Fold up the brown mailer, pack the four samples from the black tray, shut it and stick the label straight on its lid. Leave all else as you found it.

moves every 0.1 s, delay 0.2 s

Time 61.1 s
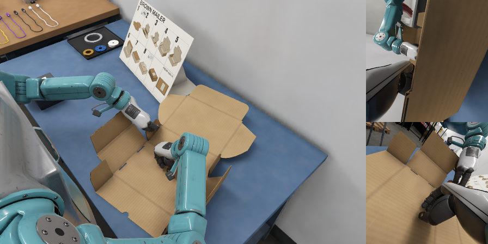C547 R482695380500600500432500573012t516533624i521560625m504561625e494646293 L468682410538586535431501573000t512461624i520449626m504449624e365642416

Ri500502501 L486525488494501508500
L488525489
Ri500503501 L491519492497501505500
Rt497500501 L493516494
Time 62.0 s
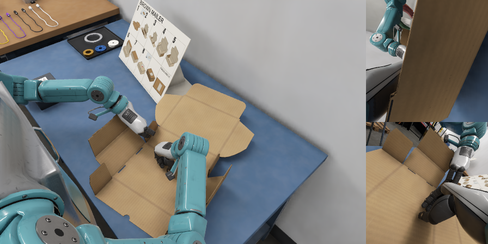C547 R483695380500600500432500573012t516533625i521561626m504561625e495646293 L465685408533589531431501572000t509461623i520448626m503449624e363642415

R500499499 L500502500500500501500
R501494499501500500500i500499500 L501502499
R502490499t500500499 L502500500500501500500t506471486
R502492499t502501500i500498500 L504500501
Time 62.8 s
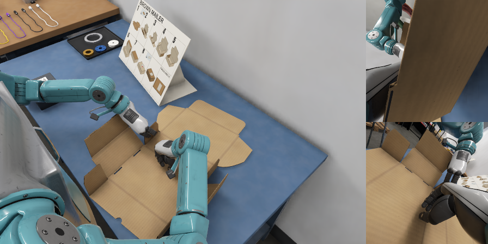C547 R483692379501600501433500574012t514533625i521561626m504561625e496646292 L467686409533589531430501572000t512461623i520449626m503449624e367643415

R502500499500502500500 L523501512
R501500499 L521501513501502500500t504472486i497519490m502509495
R501499499499501500500 L517500512501502500500
R501500499 L512500509
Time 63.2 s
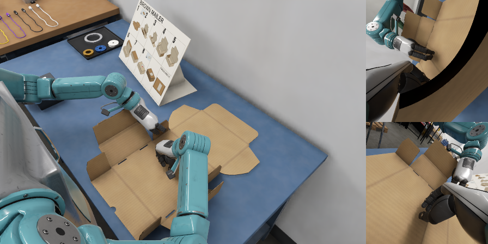C547 R484692379501600501435500576012t515533625i521560626m504561625e496646291 L477686413534589530433501574000t511461623i522451625m503448624e376642416

L507500507500501500500
L504500503
L501500501500500499500
L500500500
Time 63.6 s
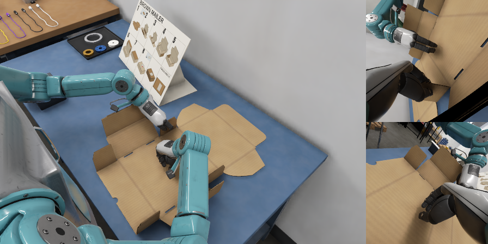C547 R484692378501600500435500576012t515533625i521560626m504561625e496646291 L481686417534589530434500575000t511461623i521451625m505448624e380641417

Lt505472487i498517492
hold
R498501500500501500500 Lt502485494i499509496m500505497
R495501500500502500500 Lt499500500i499500500m500501500
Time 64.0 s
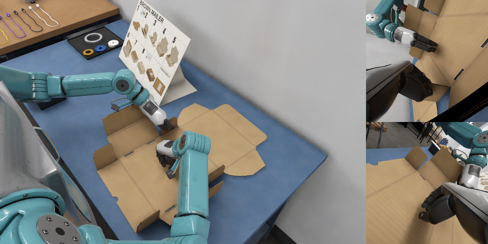C547 R484692378501600500435500576012t515533625i521560626m504561625e496646291 L481686417535589530434501575000t511461623i522451625m505448624e380641417

R492502499500503500500 L499499501t500501500i499499500m500499500
R489504499501504501500 Lt500501500i499498500m500498500
R490504499501504500500 L500499502498501501500t500501500i500497500m500498500
R491503499500503500500 L501499503494502503500t500502500i500497500m500497500
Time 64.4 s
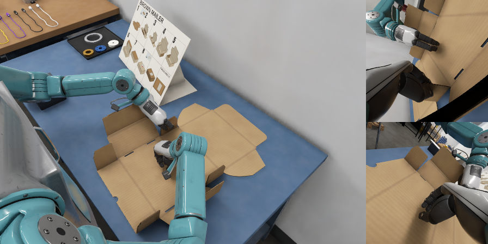C547 R481693378500600501439500579012t515533625i521560626m504561625e494648290 L481686417535589529434501575001t511464624i521449625m505446625e380641417

R495505499 L501497506489503505500t502508500i500488500m500492500
R498508500 L501497509485504507500t503513500i500484500m500486500
R500509500 L501497511483504507500t503512501i500484500m500486501
R500509500 L502497510483505507500m499491501
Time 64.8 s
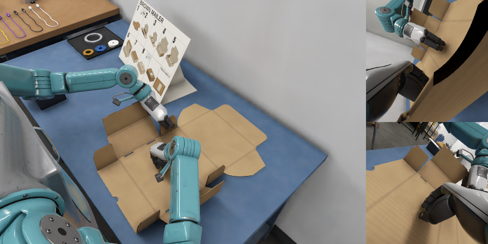C547 R479695378500600500440500580012t515533625i521560626m504561625e493649289 L481685419530594515437507577018t512471624i521438625m505438625e385639419

R500509499 L502496510484505507500t502503500
R500511499 L502497509485504507500
Rt500500499 L502498508487503506500
L502499507489503505500
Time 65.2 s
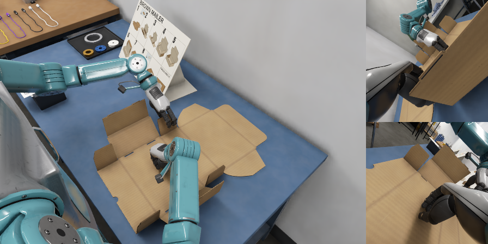C547 R479695378500600501440500580012t515533625i521560626m504561625e492649289 L481683422519597488441521578034t515478624i521428625m504429625e396634420

L501499505493502503500
R500511498i500501500
Rt500502500
Rt499503500
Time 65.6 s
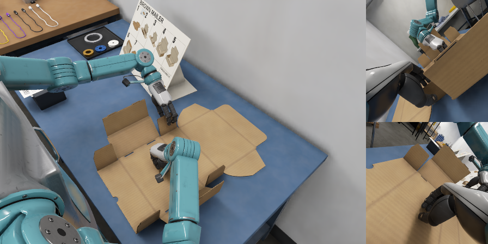C547 R479695378500600501440500580013t515532624i521560625m504561625e492649290 L481683423516597480442526577034t515478624i521428625m504429625e403631420

Rt500503500i500499500m500499500 L501501501500500501500
Rt500506499i500496499m500497499
Rt500507498
hold
Rt500505499i500499500
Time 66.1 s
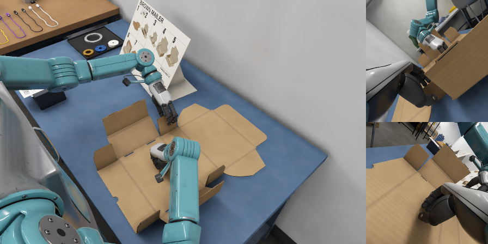C547 R479696378501600500440500580009t516533624i521557625m504558625e492649290 L481683423515597480442526578034t515478624i521428625m504429625e403631420

Rt500503500i500501500m500501500 Lt500496500i500505500m500505500
hold
Lt500496500i500505500m500506500
Rt499500501i500504501m500502501 Lt500496500i500505500m500506500
Li500505500m500506500
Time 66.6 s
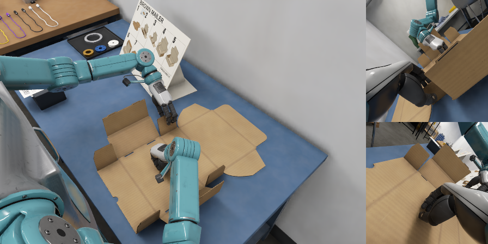C547 R479696378501600500440500580009t516533624i521557624m504559625e493649290 L481683423515597480442525578027t515475624i521433625m504433626e403631420

Lt500497501i500506500m500506500
Lt500497501i500506500m500506500
Lt500496500i500506500m500506500
Lt500494500i500506500m500506500
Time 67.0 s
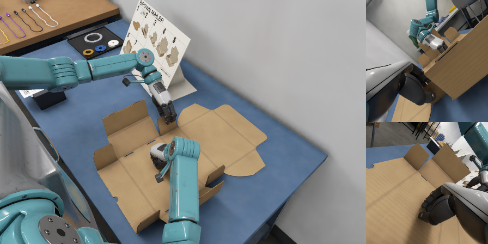C547 R479695378501600500440500580012t516533624i521560625m504560625e492649290 L481683423515597480442525577015t515471625i521440626m504441626e403631420

Lt500493500i500506500m500506500
Lt500494500i500506500
Lt500494499
Rt498501500 L501501500502500502500t500493498i500505498m500503498
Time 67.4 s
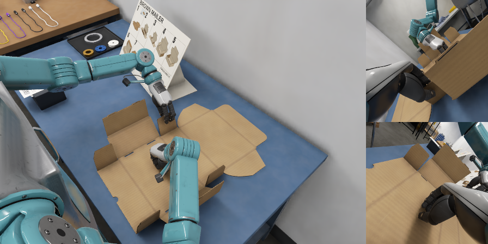C547 R479695378501600500440500580012t516533624i521560625m504560625e492649290 L481683423515597480442525577002t515465625i521446626m504448626e403631420

Ri500501501 L502501499507500505500t501482493i499511495m501507496
L502500498512500505500t503472487i498517491m501511494
L500499495517500502500t504470486i498519490m501511494
L498498492519499496500m501512494
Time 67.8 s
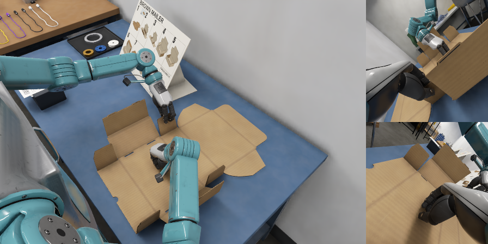C547 R479695378501600500440500580012t515533625i521560625m504560625e492649290 L482683423511598486441518579000t515462624i521449625m504449625e402631420

L495498490520498490500
Rt498502500 L492498490518499485500
L489499489516500482500t504470486
L487500490514500482500
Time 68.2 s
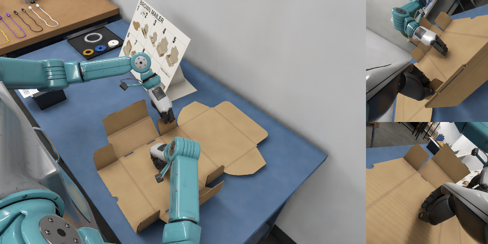C547 R479695378500600500440500580012t515532625i521560626m504560625e492649290 L481682420519597514440500580000t515462624i520450625m505449626e388635422

Ri500502500 L485502490512500483500
L485503490508500487500
Rt498502499 L484503489504500494500
Ri501502500 L487504491
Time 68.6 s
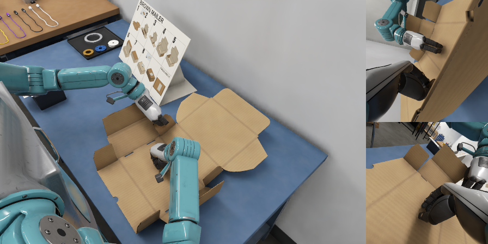C547 R479695378500600500440500580012t515533625i521560625m504560625e492649290 L477681417543585532440500580000t514462624i520450625m505449626e372639420

hold
hold
hold
Ri500501501 L492505496498500503500
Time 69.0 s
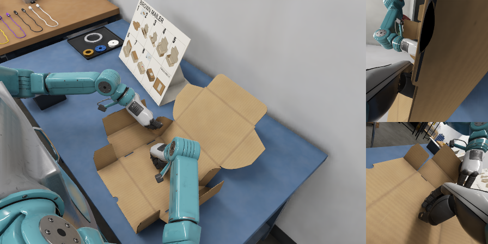C547 R479695378500600500440500580013t515533624i522561625m504560625e492649290 L473681414546582534440500580000t514462624i520450625m505450625e368639419

L485507492497500505500
Rt497503500 L482509489496500505500
L483511489496500506500t507470485i499518491m500512493
L485513490496500507500
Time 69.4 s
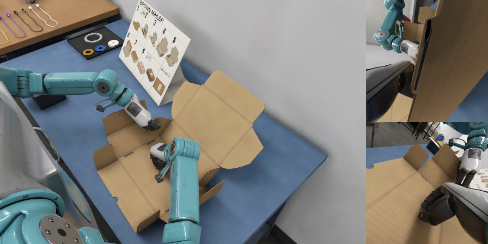C547 R479695378500600501440500580013t515532624i522560625m504560625e492649290 L470681412544584533440500580000t513462624i520450625m505450625e365639419

L487515492495500507500m501511494
Ri499501500 L488517493495500507500i498516492m503508496
L490518495496500506500
L493514497497500504500t508469485m501510495
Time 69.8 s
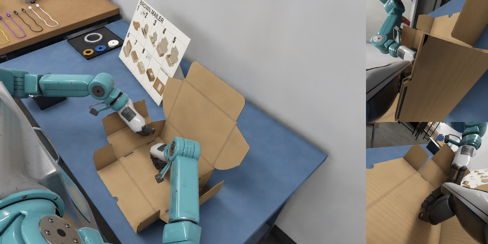C547 R479695378500600500440500580012t515533625i521561626m504560625e492649290 L464686407537588528440500580000t513462624i521451625m504450625e363639418

L497509499498500503500
hold
L499505501
hold
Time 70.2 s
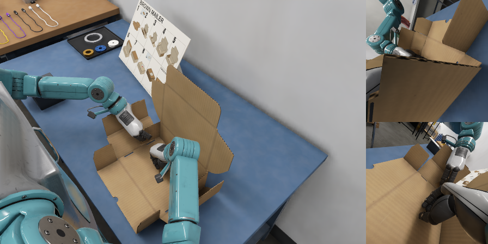C547 R479695378500600500440500580012t515533625i521561625m504560625e492649290 L463688406535590526441500580000t513462624i522450625m502450625e363639418

R500505498t498497500i500506501m500505500
R499494495502500501500t499489499i500513500m500511500 L498506501
R497478492504500503500t499486499i501515500 L498507501t509469485
R495462488505499503500t501491500i501508500 L498507500
R493460480507499501500i501500500 L498507500
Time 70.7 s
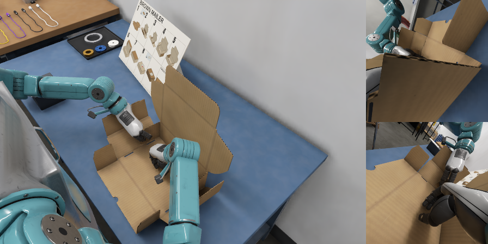C547 R478689376498600504440496580034t513523624i521574625m504570625e493649287 L462688406535590526441500580000t513462624i522450625m502450625e363639418

R492466470510499499500t501500501i500497500 L498508500499499502500
R491472461511499498500t501501500
R490476457512499497500
R490478457512499496500
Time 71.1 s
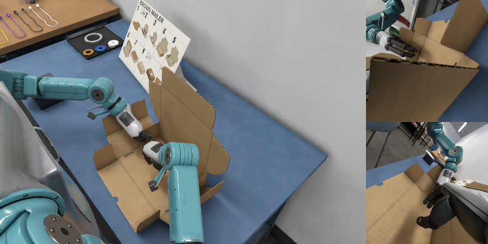C547 R474675363500598518439486578034t515522624i521572626m504571625e496649271 L462689406535590526440500580000t514462624i522450625m502450625e363640418

R490479456512499496500
R494481455511499496500 Lt509469485i497518491
R501487454508499497500e498469438
R509494456505499499500e502460443
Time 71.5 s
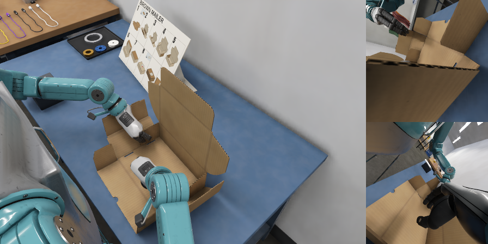C547 R471667347505594533437478575034t515522624i521572626m504571625e495643246 L462689406535590526440500580000t514462624i522450625m502450625e363640418

R514501461
R513508470
R508514482
R503514491
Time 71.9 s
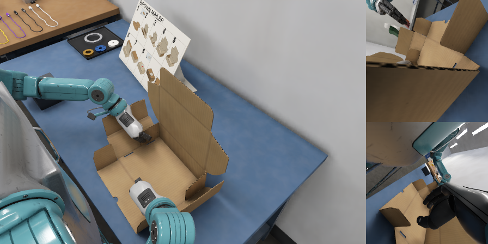C547 R476667331506593537437475573034t515522624i521572626m504571625e496626226 L462689405535590526440500580000t514462624i520450625m502450625e363640418

R501508497
hold
hold
hold
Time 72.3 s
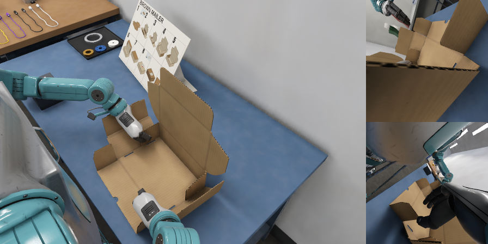C547 R476670329506593537437475573034t515522624i521572626m504571625e496624224 L462689405535590526440500580000t514462624i520450625m502450625e363640418

R500507502 L499506502
R500514504 L499507502
R501520507 L499508502
R501523508 L499508502
R501520507
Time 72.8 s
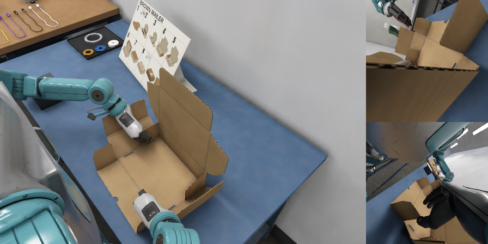C547 R477675330506593537437475573034t515522624i521572626m504571625e495627226 L462690405535590526440500580000t514462624i520450625m502450625e363640417

R501514505
R501507502
hold
hold
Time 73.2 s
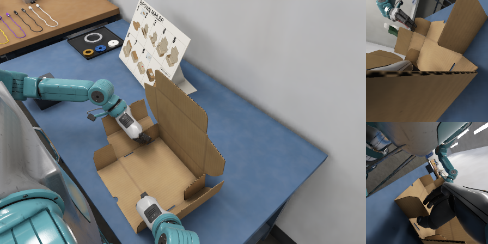C547 R477681332506593537437475573034t515522624i521572626m504571625e493632228 L462690405535590526440500580000t514462624i520450625m502450625e363640417

R500500501
hold
Rt500504500i500494500m500495500
hold
Rt500504500i500494500m500495500
Rt500503500i500494500m500495500
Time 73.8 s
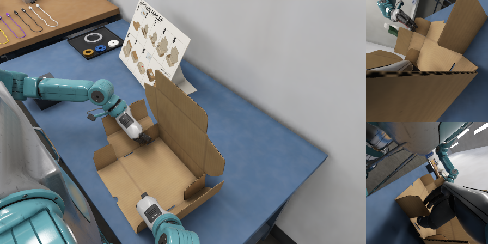C547 R477681332506593537437475573027t515525624i521567626m504568626e493632228 L462690405535590526440500580000t514462624i520450625m502450625e363640417

Rt500503500i500494500m500495500
Rt500504500i500494500m500495500
Rt500504500i500494500m500494500
Rt500504501i500494500m500494500
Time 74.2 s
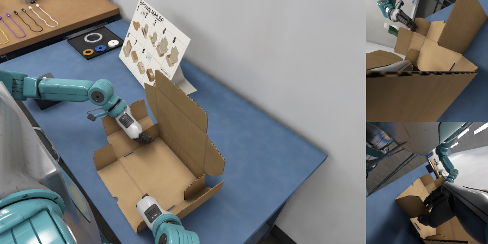C547 R477681332506593537437475573019t515528624i521561626m504563626e493632228 L462690405535590526440500580000t514462624i520450625m502450625e363640417

Rt500504500i500493499m500494499
Rt500505500i500494500m500494500
Rt500506500i500496500m500495500
Rt500505500m500496500
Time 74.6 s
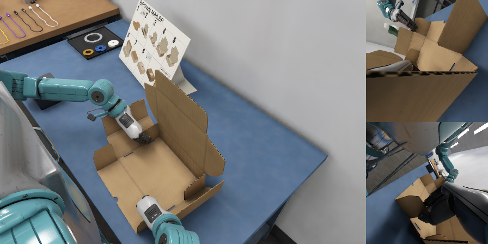C547 R477681332506593537437475573005t515534625i521553626m504554625e493632228 L462690405535590526440500580000t514462624i520450625m502450625e363640417

R499500501497500498500t500502500i500497499m500499500
R497500503493502495500t501511496i499490496m500497498
R496501505490503492500t502522491i498483493m500493496
R496504506489504492500t504530485i497479489m501491494
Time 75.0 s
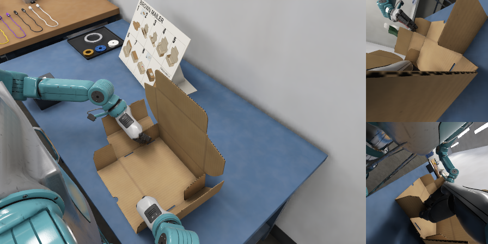C547 R477681332508594534436478574000t515536625i522551626m504551626e492634229 L462690405535590526440500580000t514462624i520450625m502450625e363640417

R498505507489504494500i498478489m501491495
R501506508489503497500t504529486i499478489 L500505503
R505506508489502502500
R510506508490501507500
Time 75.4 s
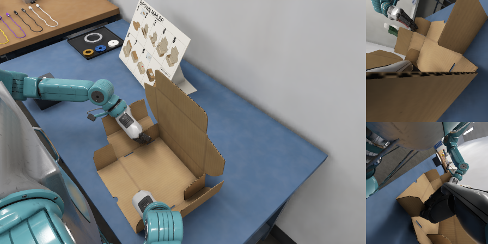C547 R475682335519597518439497580000t515538624i521549625m505550624e490642238 L462690405535590526440500580000t514462624i520450625m502450625e363640417

R514506509490500511500
R516507509490500513500
R517508510489500513500
R518508511489500513500
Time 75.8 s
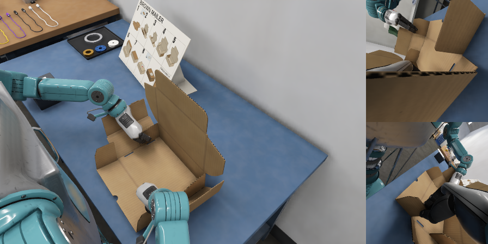C547 R478681337505600505440499580000t515538624i521549625m505550624e495644248 L462690405535590526440500580000t514462624i520450625m502450625e363640417

R515508509492500511500
R509507505496500506500
hold
hold
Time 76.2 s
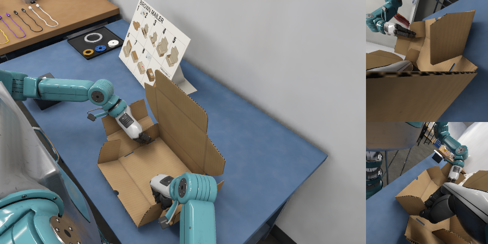C547 R482681340491599494440499580000t515538624i521549625m505550624e499644256 L462690405535590526440500580000t514462624i520450625m502450625e363640417

R509509505497500503500
R516511511495500505500
R518513512496500505500
R515514510
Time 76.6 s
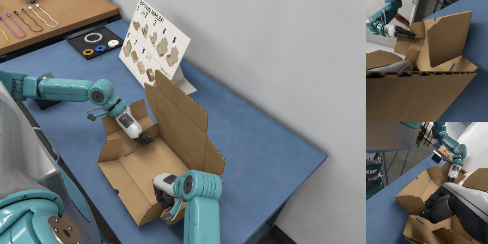C547 R484682342487599491440500580000t516538624i521549625m505550624e500644260 L462690405535590526440500580000t514462624i520450625m502450625e363640417

R513516509
R511517508501500499500
R509517506502500498500
R508517504502499497500
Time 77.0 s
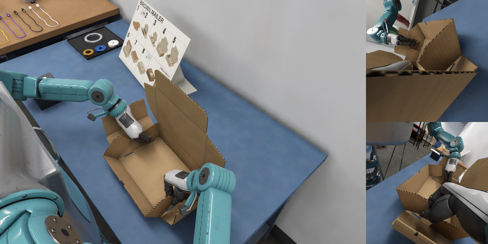C547 R490687346484598488440500580000t516538624i521549625m505550625e501645265 L462690405535590526440500580000t514462624i520450625m502450625e363640417

R506518503502499497500
R505517503
R503513501501500498500
Rm500490495
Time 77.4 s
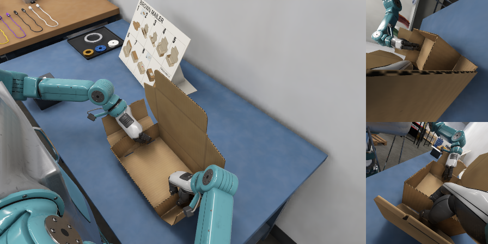C547 R492692348487599490440500580000t516538624i521549625m505550625e500646267 L462690405535590526440500580000t514462624i520450625m502450625e363640417

hold
hold
hold
L499505502500500500500
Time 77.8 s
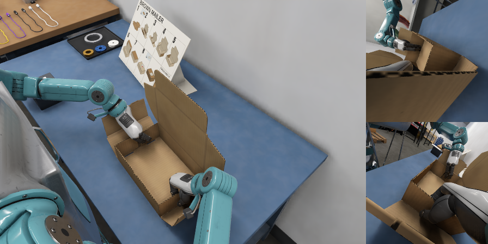C547 R493694348488599491440500580000t516538624i521549625m507550625e499646267 L462690405535590526440500580000t514462624i520450625m502450625e363640417

L499505502503500496500
L498506502507499492500
L498506501510499487500
L497506501513499484500m503512494
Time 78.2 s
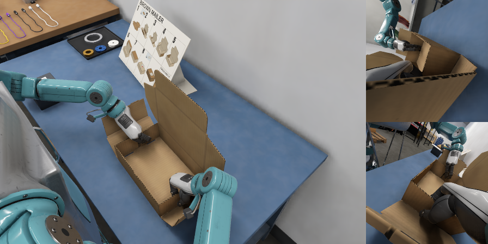C547 R493694348488599491440500580000t516538624i521549625m507550625e499646267 L462690405541586530440500580000t514462624i520450625m502450625e360640416

L497506501514499482500
L498505501514499482500
L498504501512499485500
L498504502509500489500
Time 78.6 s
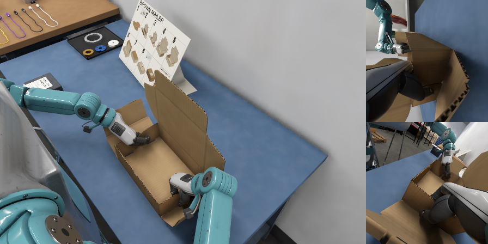C547 R493694348488599491440500580000t516538624i521549625m507550625e499646267 L462690405559567545440500580000t515462624i520450625m503449626e350643410

Rm498490493 L499503502505500494500
hold
hold
hold
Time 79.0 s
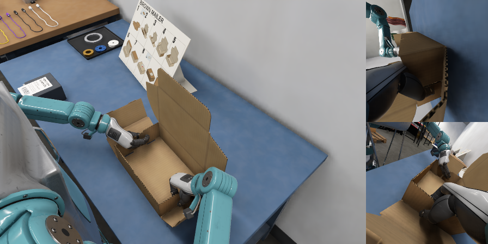C547 R493694348488599491440500580000t516538624i521549625m508550624e499646267 L462690405565558549440500580000t516462624i520450625m503449626e348644406

R500502499t502523491i498484493m497492496
R500500499t501508498i500495498m499497499
R500499499t500499500i499500500m501500500
R501497499i499502501m502501500
R501487499t500499499i500503500m501503499 Lm502513492
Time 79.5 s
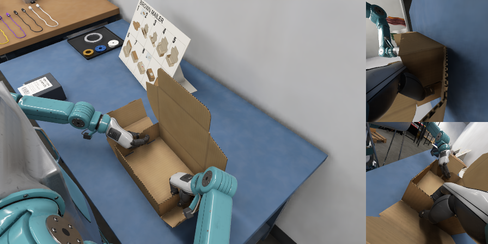C547 R493693348488599490440500580000t516535625i521550625m508550625e499646267 L462690405565558549440500580000t516462624i520450625m503449626e348644406

R501473499t500499499i500506501
R501460499501500500500t500496499i500510499m501507500
R501453499502500500500t499489500i501519499m499512501 Lt505469484m498510494
R502449499505500498500t499486500i500518499m498516501e509490497
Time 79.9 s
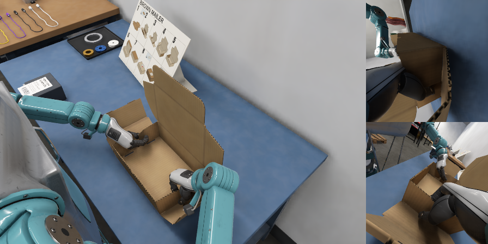C547 R493683348488599491440500580005t516533624i521553626m509554624e502643265 L462690406566557549440500580000t517462624i520450625m507450625e348644406

R503449498508500497500t499491500i500514500
R508452493511500498500t500497500m497507500 Lt506469485i499518491m502512493
R515458486514500500500i500502500
R525472475514500504500m498502500
